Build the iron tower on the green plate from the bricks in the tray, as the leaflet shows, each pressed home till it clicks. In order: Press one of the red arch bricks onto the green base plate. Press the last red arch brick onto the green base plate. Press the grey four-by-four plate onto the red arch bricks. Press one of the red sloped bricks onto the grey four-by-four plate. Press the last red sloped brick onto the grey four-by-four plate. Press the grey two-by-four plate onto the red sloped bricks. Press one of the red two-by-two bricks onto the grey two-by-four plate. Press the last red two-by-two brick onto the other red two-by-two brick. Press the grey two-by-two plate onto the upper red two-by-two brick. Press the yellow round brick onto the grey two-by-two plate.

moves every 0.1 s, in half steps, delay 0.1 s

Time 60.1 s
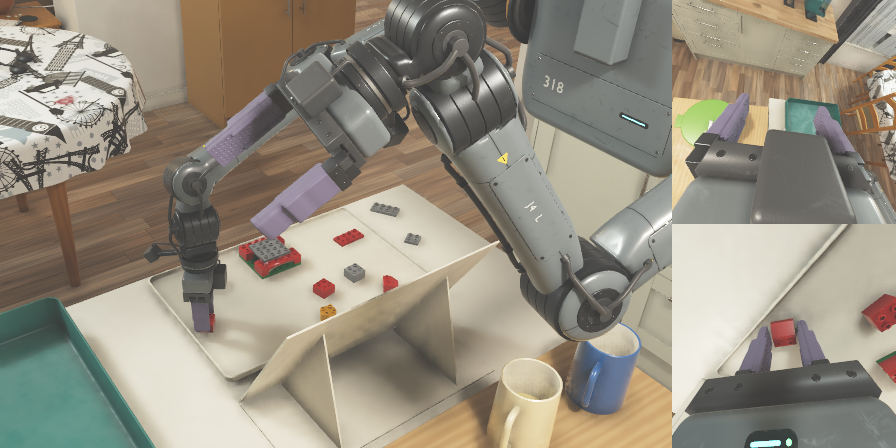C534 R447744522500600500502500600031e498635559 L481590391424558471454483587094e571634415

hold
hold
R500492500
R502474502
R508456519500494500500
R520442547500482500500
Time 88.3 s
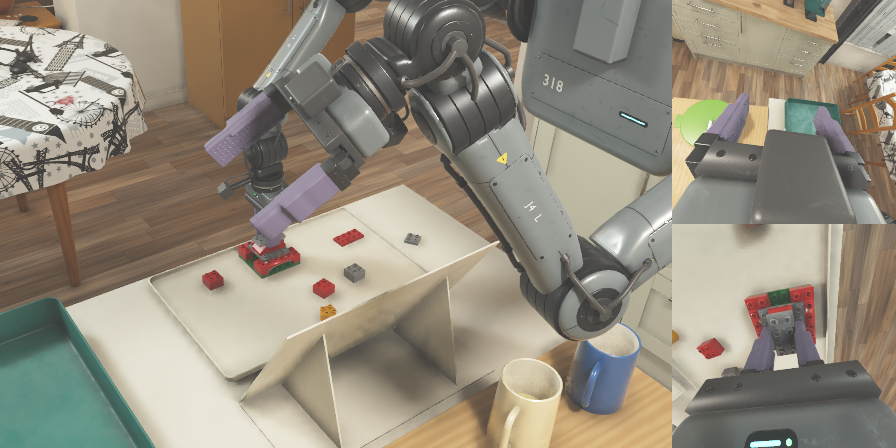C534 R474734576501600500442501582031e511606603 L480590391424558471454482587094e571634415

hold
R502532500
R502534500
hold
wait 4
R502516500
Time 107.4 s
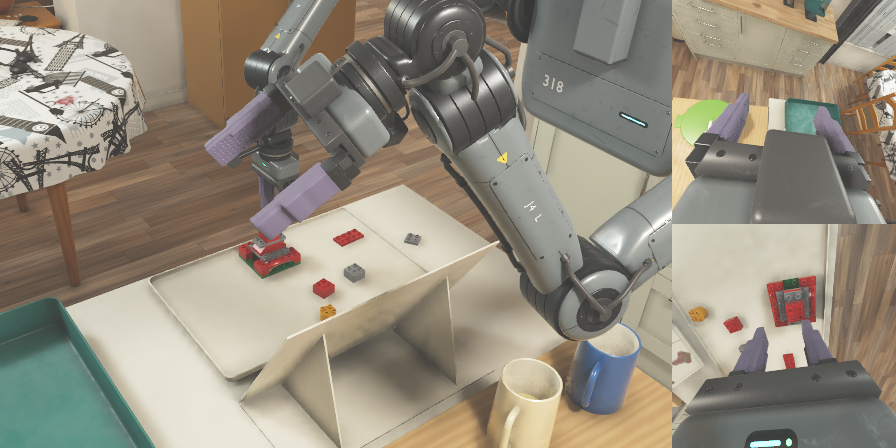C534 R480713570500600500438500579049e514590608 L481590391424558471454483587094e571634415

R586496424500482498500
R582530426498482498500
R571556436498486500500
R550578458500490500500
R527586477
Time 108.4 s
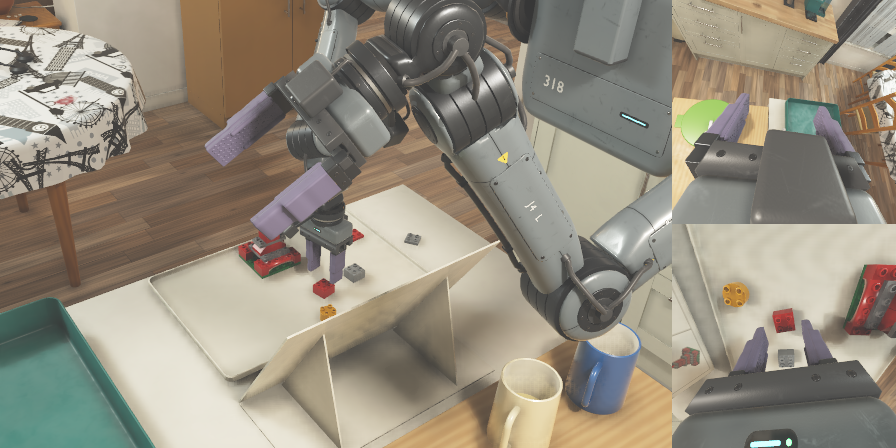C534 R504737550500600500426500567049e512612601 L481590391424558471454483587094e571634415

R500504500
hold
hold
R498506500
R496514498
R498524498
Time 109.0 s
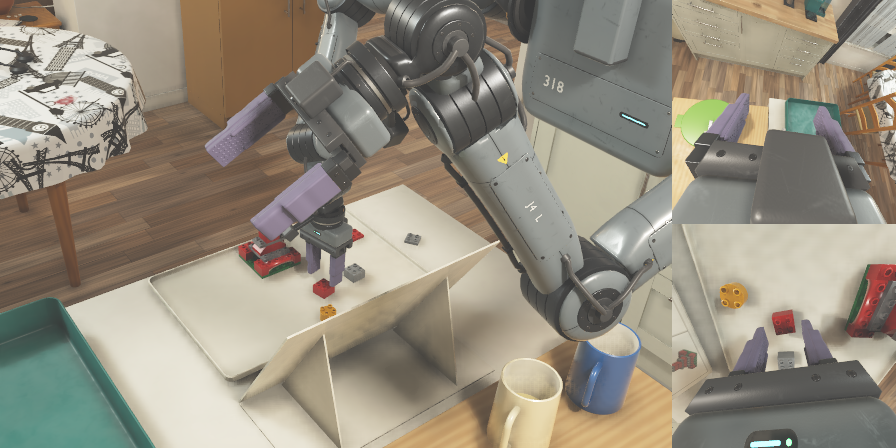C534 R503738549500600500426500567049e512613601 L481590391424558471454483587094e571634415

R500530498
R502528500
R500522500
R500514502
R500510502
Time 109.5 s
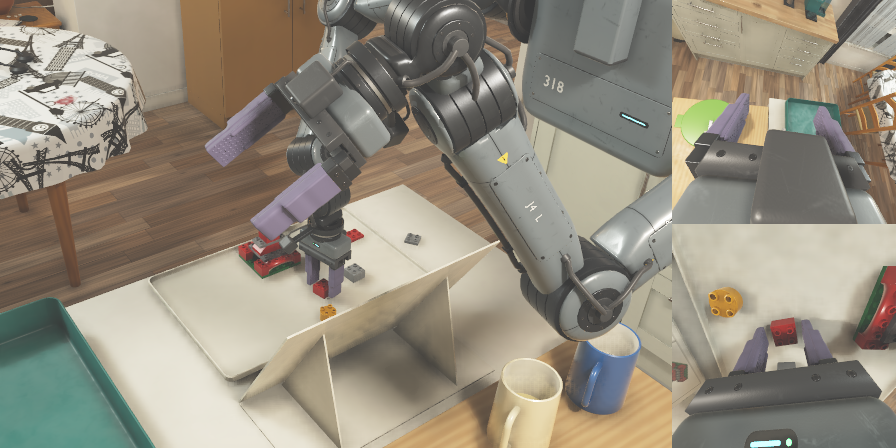C534 R503745549500600500426500567049e512618599 L481590390424558471454483587094e571634415

hold
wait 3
R500500500500500500460
R500500500500500500460
R500500500500500500460
hold
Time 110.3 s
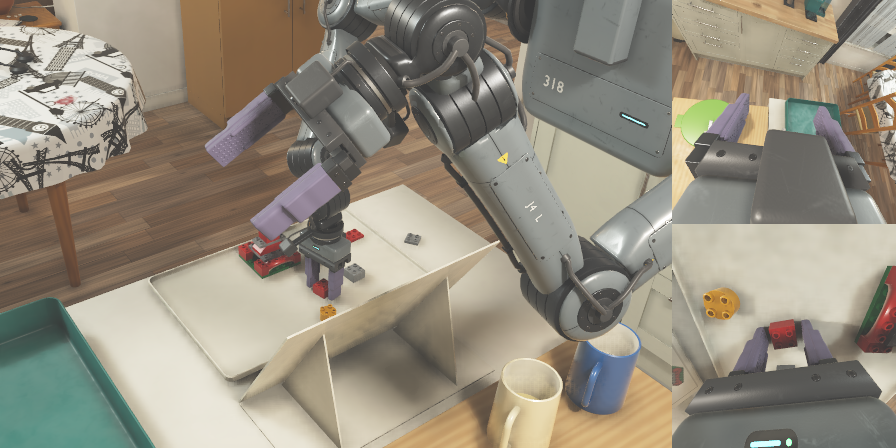C534 R503746549500600500426500567049e512619599 L481590391424558471454483587094e571634415

hold
R500500498500500500466
hold
hold
R500490502
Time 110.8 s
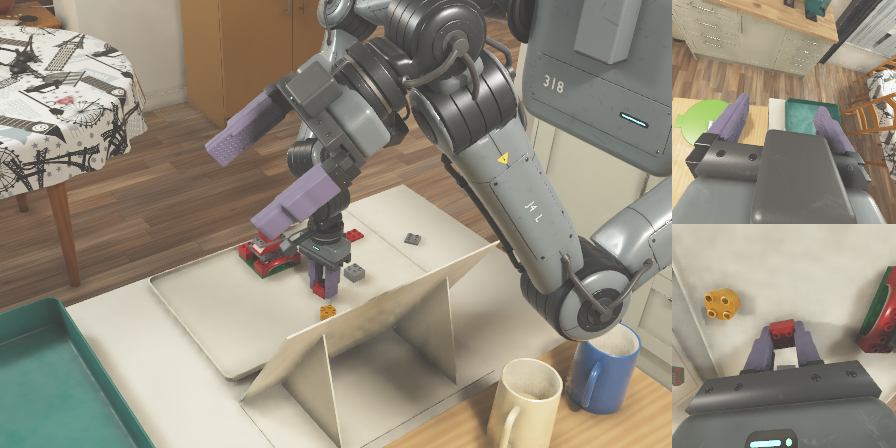C534 R503746549500600500426500567031e512619599 L481590391424558471454483587094e571634415

R500472502
R491448509500502500500
R475422521500504500500
R452418542500510500500
R429434566500516498500
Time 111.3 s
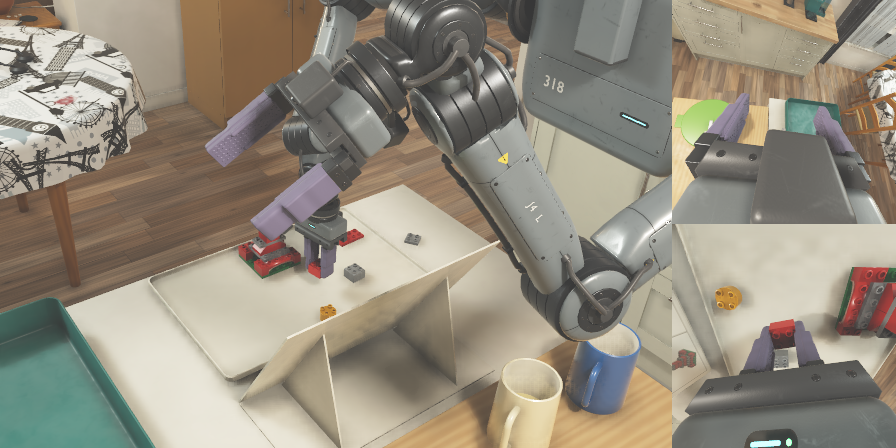C534 R499732552499600500428500569031e512610602 L481590390424558471454483587094e571634415

R418452576500518498500
R416464578500516500500
R425478569500514500500
R438492557500512500500
R459506537500508500500
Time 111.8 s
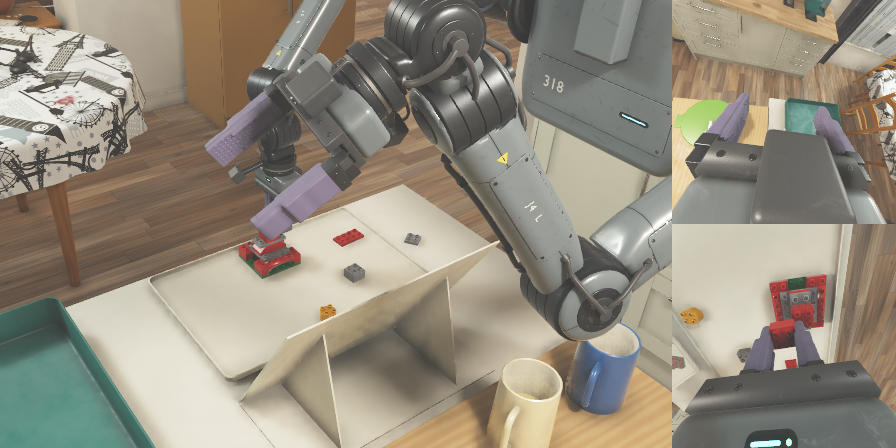C534 R477722574500600500440500580031e513595607 L481590391424558471454483587094e571634415

R480516518500504500500
R494518503
R500510500
hold
hold
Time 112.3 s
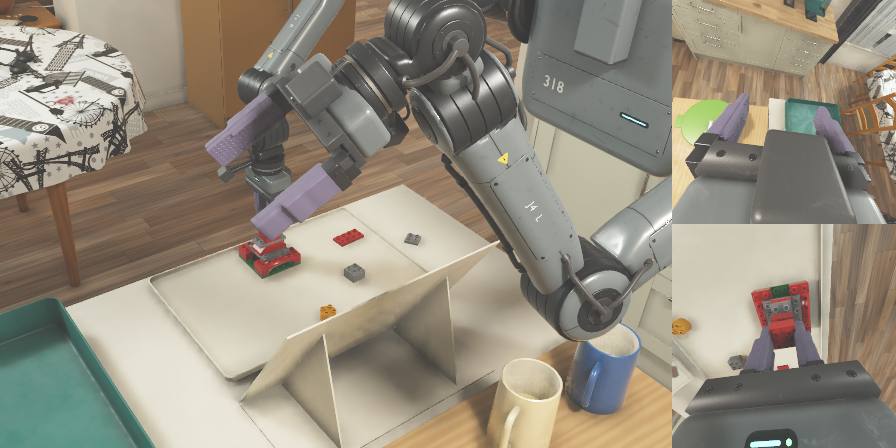C534 R474725576500600500441500581031e512598606 L481590390424558471454483587094e571634415

hold
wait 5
R500502500500500502500
R500504500498500502500
R500506500
R500506500
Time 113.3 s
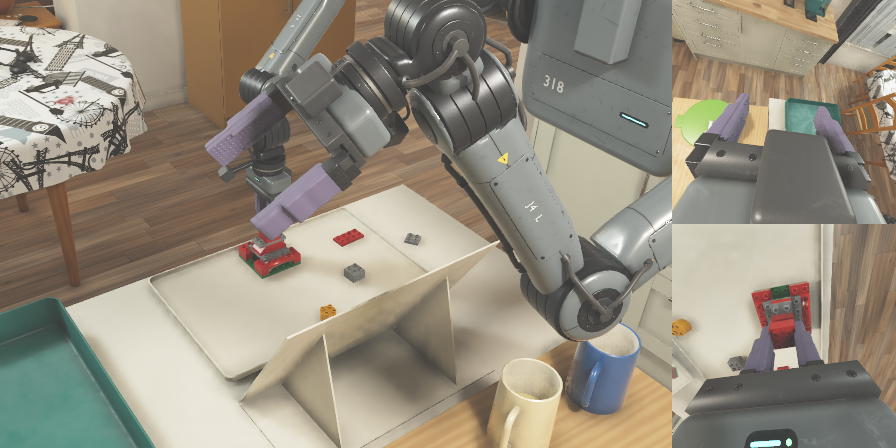C534 R474725576500600499441501581031e512598606 L481590391424558471454483587094e571634415

R500506500
R500506500
R500510500
R500514500
R502518500502500500500
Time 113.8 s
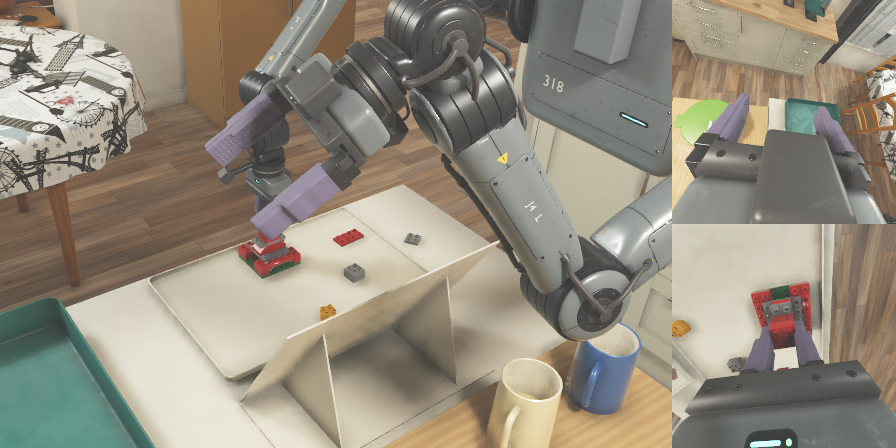C534 R474726576500600499441501581031e512599606 L481590391424558471454483587094e571634415

R502520500
R502522500
R502522502500500500500
hold
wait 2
R502508500
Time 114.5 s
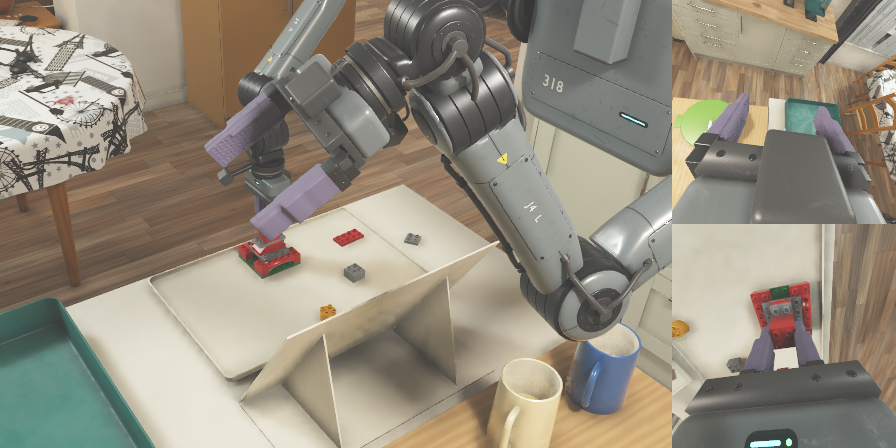C534 R474727576500600500441501581031e512600606 L481590391424558471454483587094e571634415

R502496500
R502494502
hold
hold
hold
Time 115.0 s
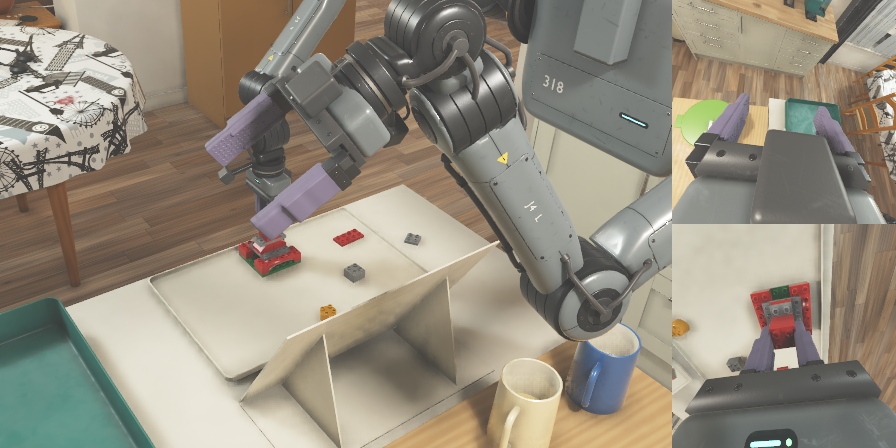C534 R475726576500600500441500581031e512599606 L481590390424558471454483587094e571634415

R500502500
R498506500
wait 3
R500500500500500500517
hold
hold
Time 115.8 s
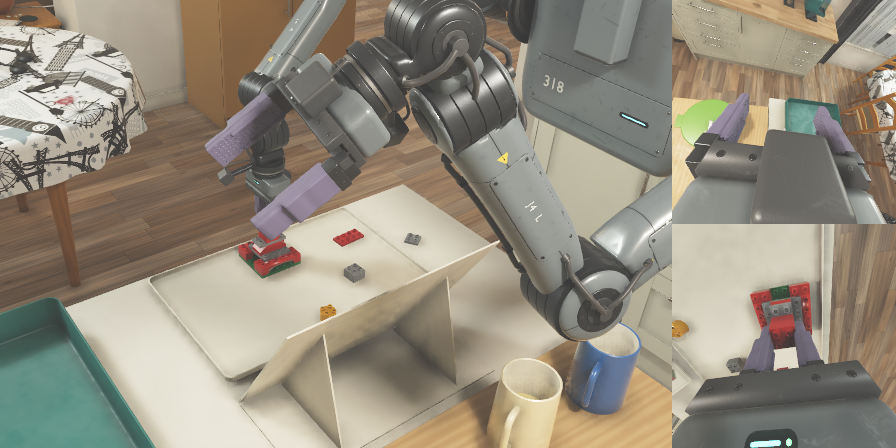C534 R474727576500600500441500581031e512600606 L481590391424558471454483587094e571634415

hold
hold
hold
R500498500
R500484500
R502466500
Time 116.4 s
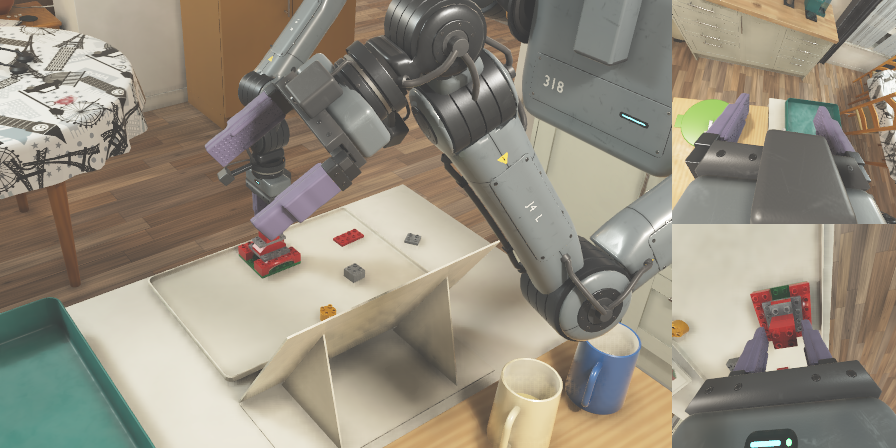C534 R474725576500600500441500581048e512598606 L481590390424558471454483587094e571634415

R514440504500506500500
R531422508500512500500
R560428520500522500500
R591446528500532498500
R609470532500536498500e536422515
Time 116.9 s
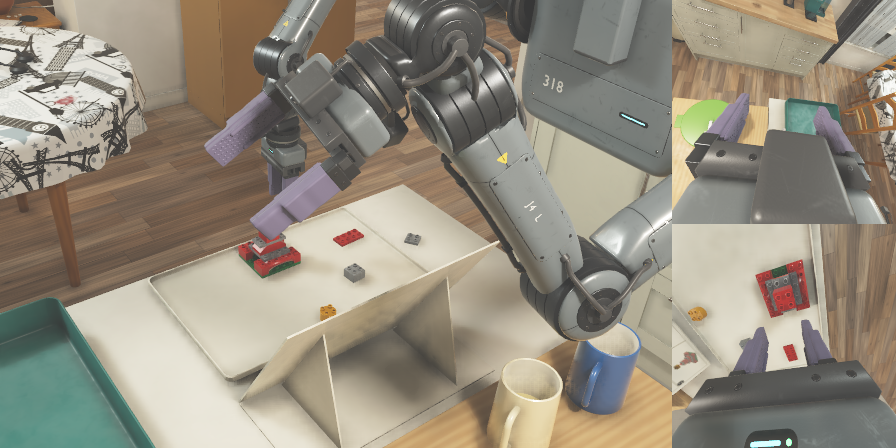C534 R487708580500600500455500590048e518577611 L481590391424558471454483587094e571634415

R613486532500540500500e531438508
R617496533498542500500e526450503
R619500535498540500500
R615500533500540500500
R617502533500542500500
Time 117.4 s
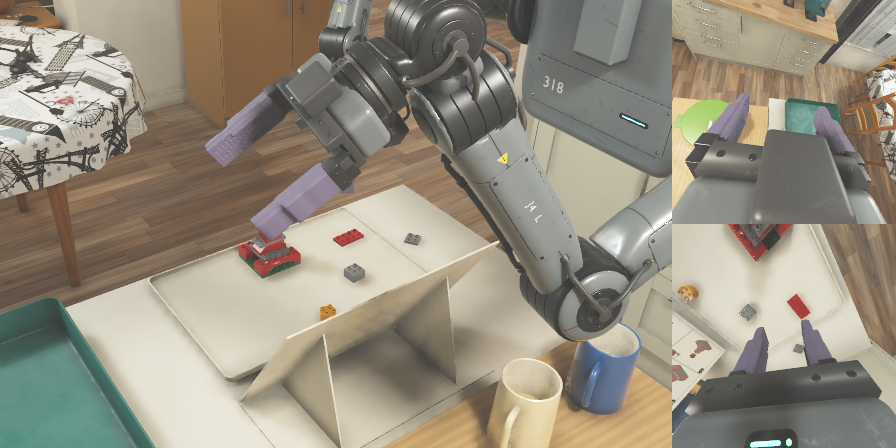C534 R516706588500600500489500599048e524565612 L481590391424558471454483587094e571634415

R615510533498540500500
R611520534500538500500
R599546531500536500500
R584572523500530500500
R559586515500520500500
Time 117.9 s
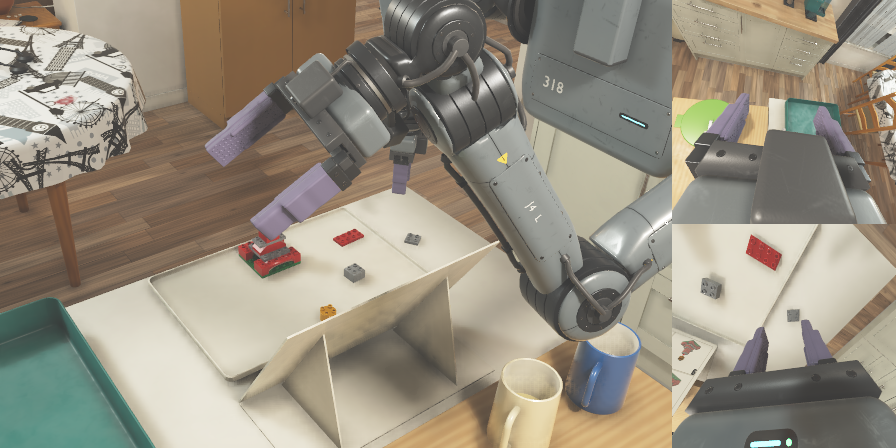C534 R548716597500600500528500596048e522576613 L481590391424558471454483587094e571634415

R535588510500512500500
R517578506
R508564501500502500500
R500544500
R498528500
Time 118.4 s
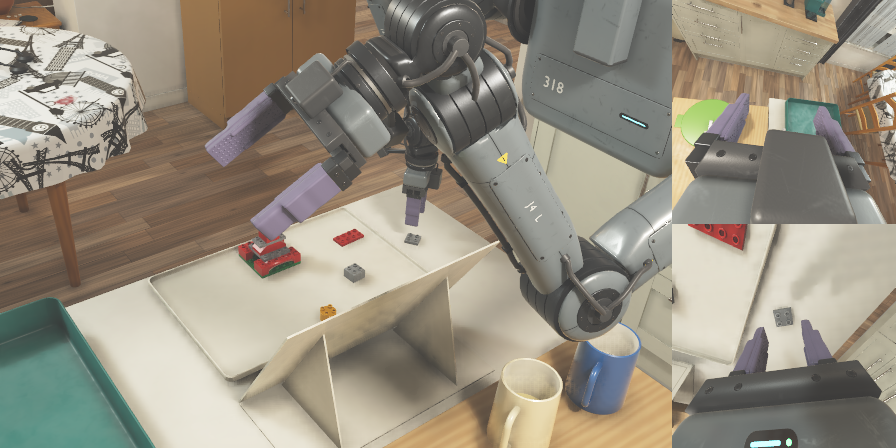C534 R553735598500600500533500594048e519598612 L481590390424558471454483587094e571634415

hold
R500504500
R500500500
hold
hold
hold
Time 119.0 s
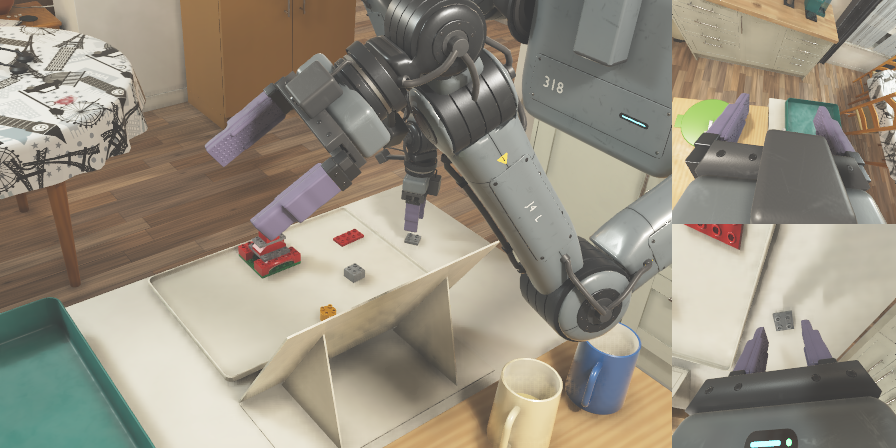C534 R553737598500600500533500594048e519600611 L481590390424558471454483587094e571634415

R500508498
R502520498500502500500
R502530498
R502536498
R500534498
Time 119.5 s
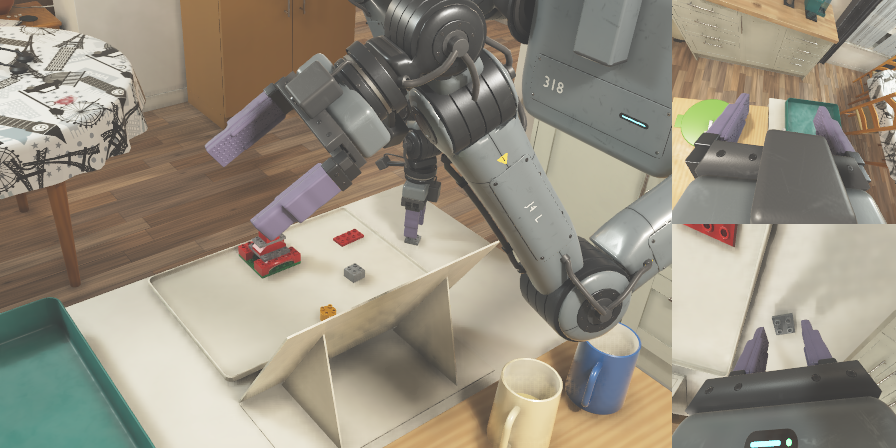C534 R553743598500600500534500594048e519606610 L481590391424558471454483587094e571634415

R500528498
R500520500
R500512500
hold
hold
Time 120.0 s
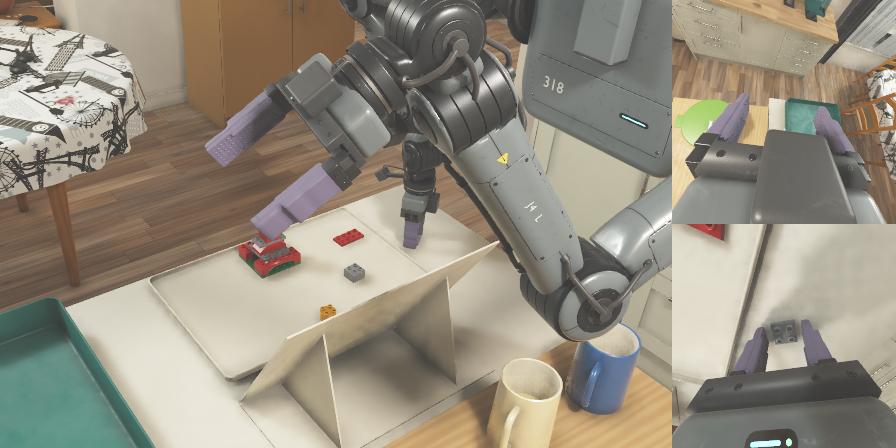C534 R553748598500600500534500594048e519610609 L481590390424558471454483587094e571634415

hold
R500500500500502500460
R500500500500502500460
R500500500500500500460
hold
hold
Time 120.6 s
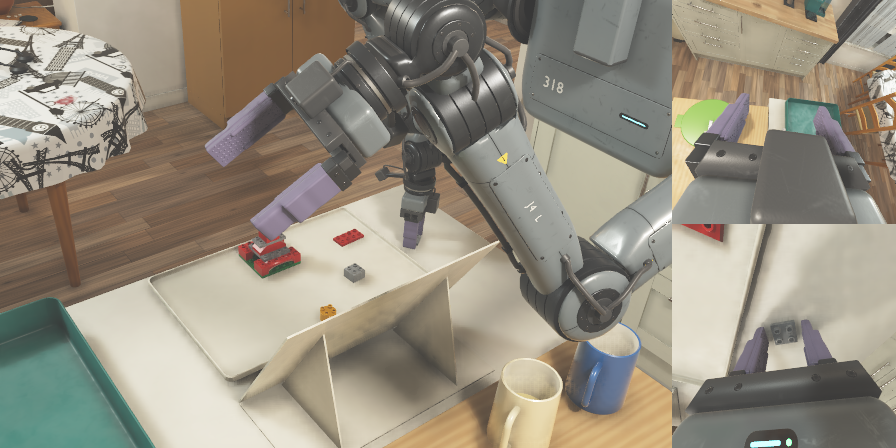C534 R553748598500600500535500594048e520610609 L481590391424558471454483587094e571634415

R500500500500500500462
hold
hold
R500492500
R498476500
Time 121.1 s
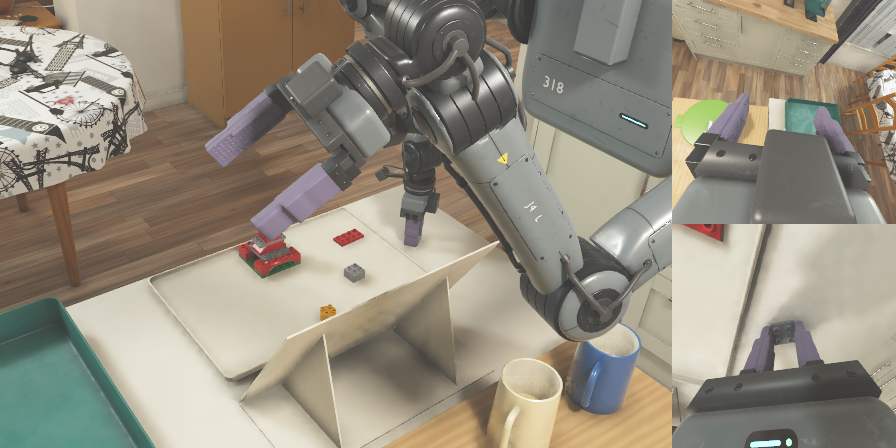C534 R553748598500600500535500594031e520610609 L481590390424558471454483587094e571634415

R480456496500504500500
R451438488500510500500
R422436478500516500500
R401444471500522498500
R389454468500524498500
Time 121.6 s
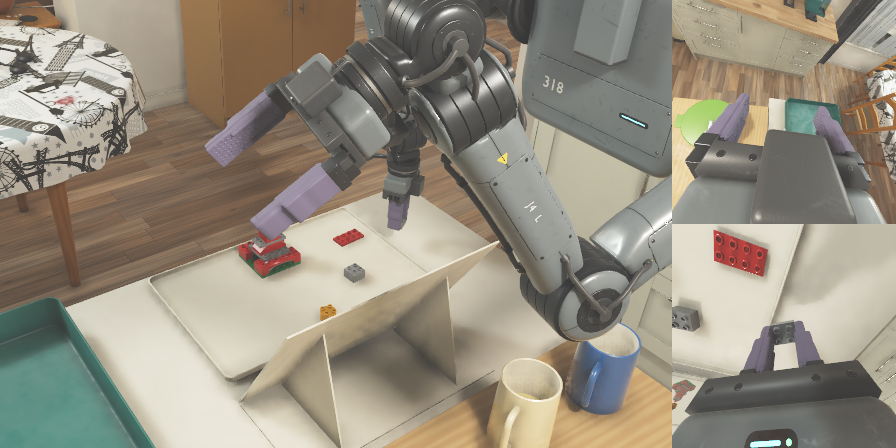C534 R537732594500600500545500589031e519591612 L481590391424558471454483587094e571634415

R383462467500524500500
R383466467500526500500
R383468467500526500500
R381468467500524500500
R381468467500526500500
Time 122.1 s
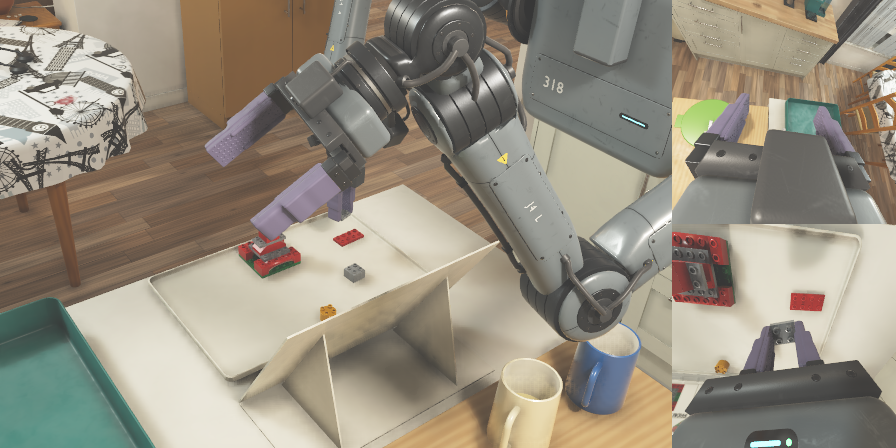C534 R508723585500600500564500577031e519584612 L481590391424558471454483587094e571634415

R387472468500526500500
R393478470500522500500
R406486474500518500500
R424498478500516500500
R449510486500512500500
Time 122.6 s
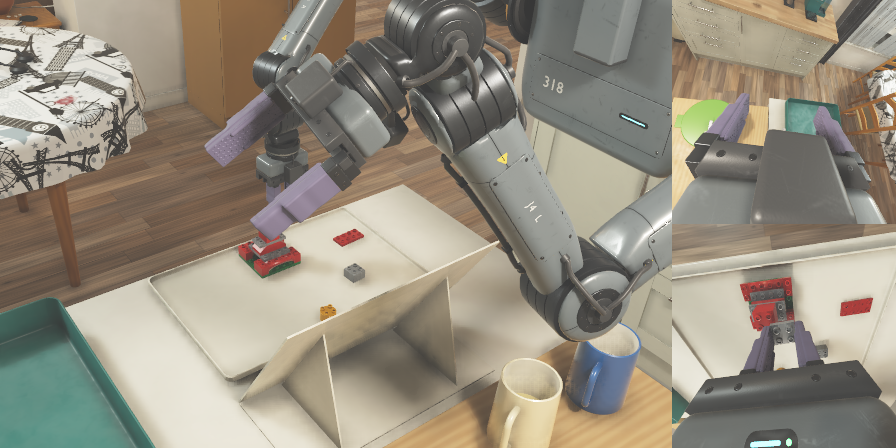C534 R477717577500600500580500561031e514591609 L481590391424558471454483587094e571634415

R477518493
R492518497
R500510500
hold
hold
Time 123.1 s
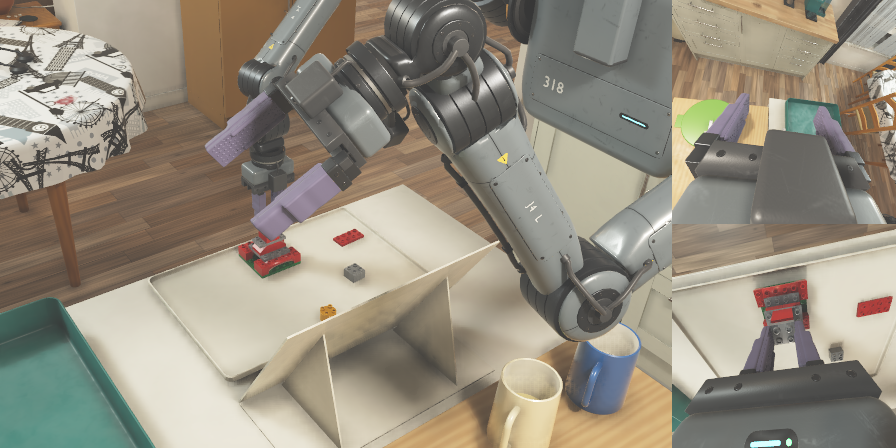C534 R474721576500600500581500559031e513595607 L481590390424558471454483587094e571634415

hold
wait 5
R500502500500500502500
R498504500
R500506500498500502500
R500506498
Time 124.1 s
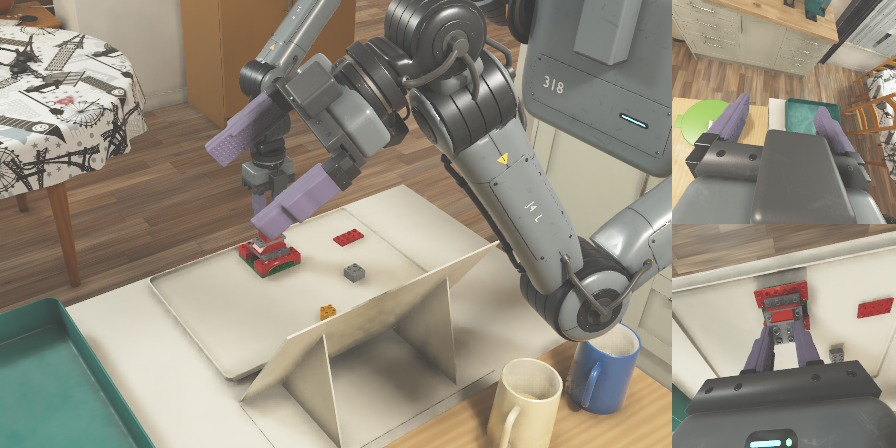C534 R474721576499600499581502559031e513595607 L481590390424558471454483587094e571634415

R500506500
R500506500
R500510500
R500514500502500498500
R500518500
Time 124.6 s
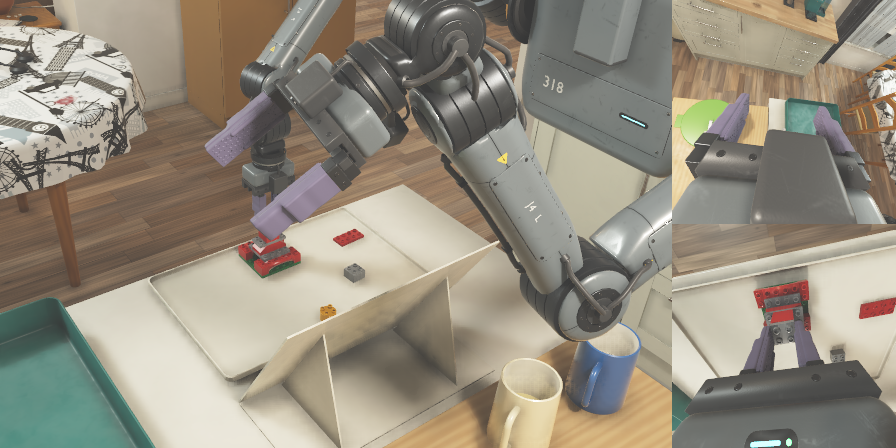C534 R474722576500600499581501559031e512596607 L481590391424558471454483587094e571634415

R502520500
R502522500500500500500
hold
hold
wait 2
R502508500
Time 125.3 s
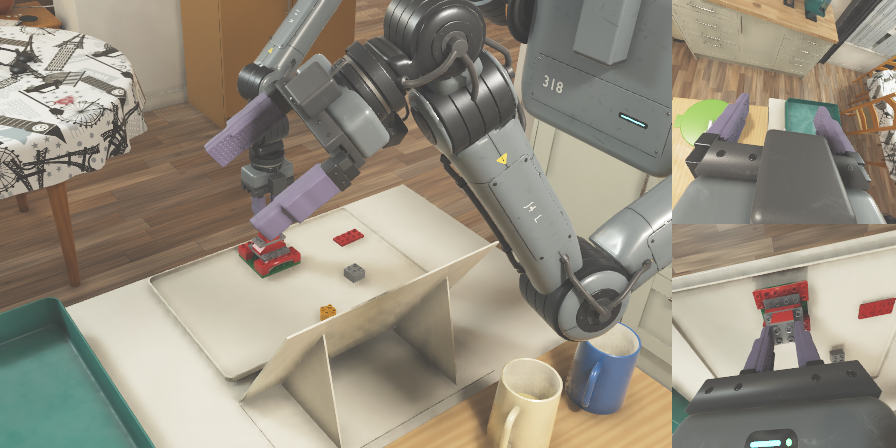C534 R474723576500600500581500559031e512596606 L481590391424558471454483587094e571634415

R502496500
R502494500
hold
hold
hold
hold
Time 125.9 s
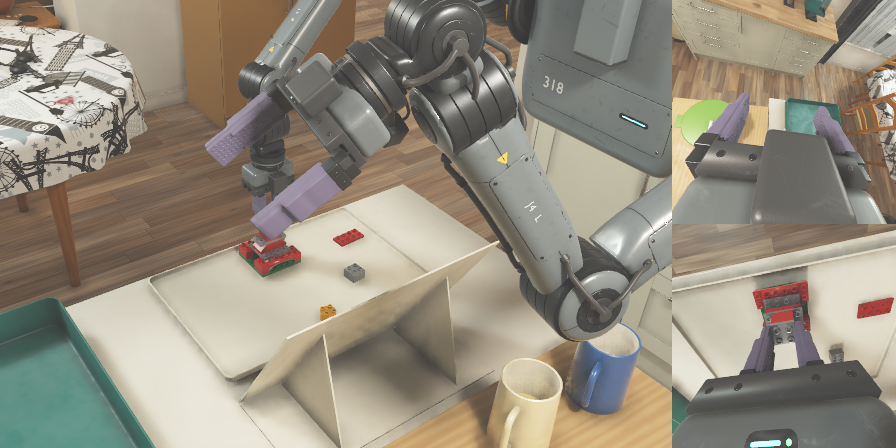C534 R475722576500600500581500559031e512595607 L481590391424558471454483587094e571634415

R500502500
R500506500
hold
hold
R500502500500500500517
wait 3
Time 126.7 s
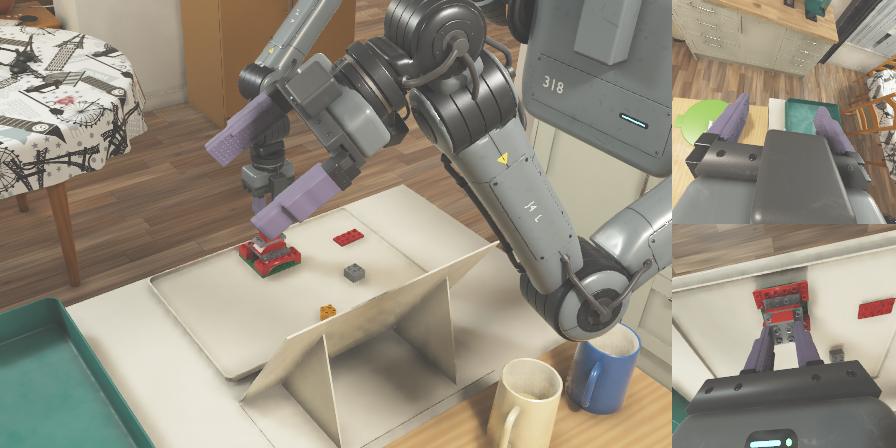C534 R474723576500600500581500559031e512596607 L481590391424558471454483587094e571634415

hold
R500500500
R500496500
R500484500
R500470496
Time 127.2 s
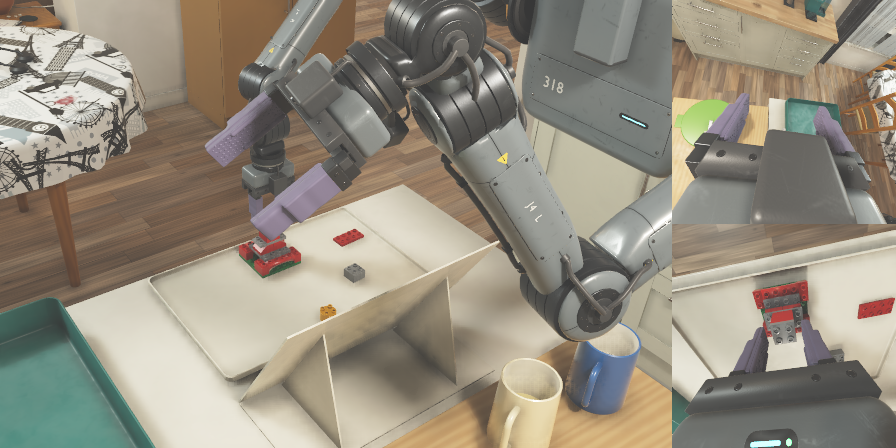C534 R475722576500600500581500559048e512596607 L481590390424558471454483587094e571634415

R513458479500502500500
R530456457500504500500
R545482431500506500500
R557514414500508498500
R562534405500508498500
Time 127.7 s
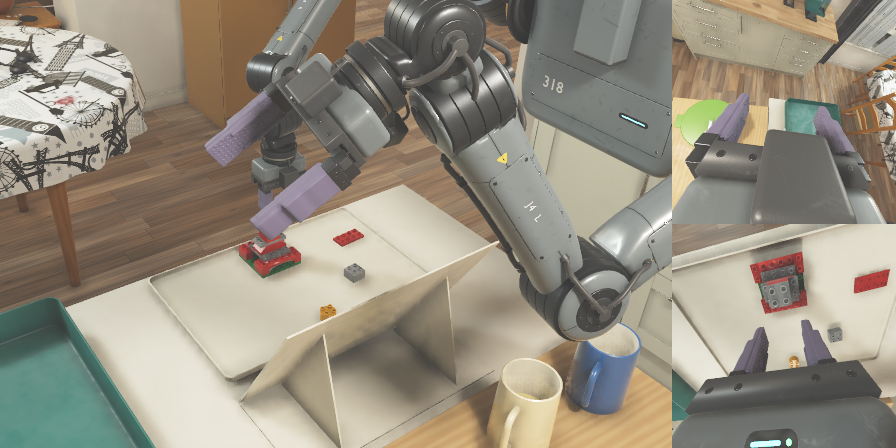C534 R484715562500600500583500555048e513594607 L481590391424558471454483587094e571634415

R562540407500506500500e472552468
R562542409500506500500
R558542410500508500500
R554544420500506500500
R547542431500506500500
